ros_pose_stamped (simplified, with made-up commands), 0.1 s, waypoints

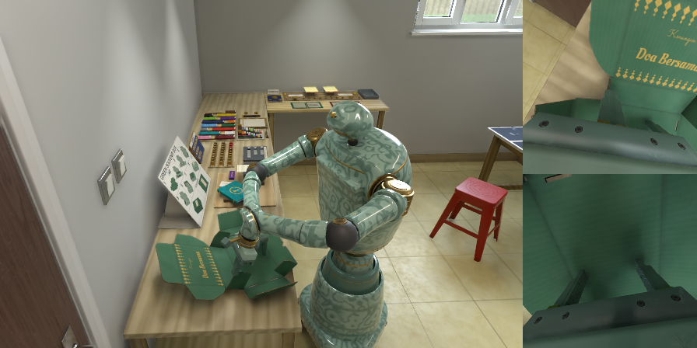R 500 -7 15, 0 -1 -100, 100 2 0, 85. L 615 127 102, 35 -1 -94, -3 -100 -1, 0. Base. Camera 862 958 990, -33 -80 -50, -92 38 0
right_pose: {position: {x: 0.4996, y: -0.0066, z: 0.0148}, orientation: {x: 0.702, y: 0.713, z: -0.002, w: 0.002}}
right_gripper: {position: 0.0850}
left_pose: {position: {x: 0.6152, y: 0.1269, z: 0.1019}, orientation: {x: 0.984, y: -0.017, z: 0.177, w: 0.000}}
left_gripper: {position: 0.0000}
base: {forward: 0.0000, left: 0.0000, turn_left: 0.000}

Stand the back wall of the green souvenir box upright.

right_pose: {position: {x: 0.5012, y: -0.0082, z: 0.0041}, orientation: {x: 0.709, y: 0.705, z: -0.005, w: 0.006}}
right_gripper: {position: 0.0852}
left_pose: {position: {x: 0.5731, y: 0.1285, z: 0.0928}, orientation: {x: 0.985, y: -0.017, z: 0.169, w: 0.001}}
left_gripper: {position: 0.0004}
base: {forward: -0.0003, left: 0.0003, turn_left: 0.000}
